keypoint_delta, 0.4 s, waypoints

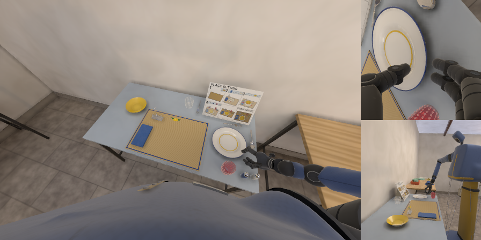R 455 845 275, -27 82 51, 38 57 -72, 40, tips 0 -32 176, 15 31 178, -15 31 178. Base. Head 4 55. Camera 913, 0 82 57, 100 1 0

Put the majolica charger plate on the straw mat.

R495536511504502499501497506t500500500i500500500m500499500 B500500500 E500500
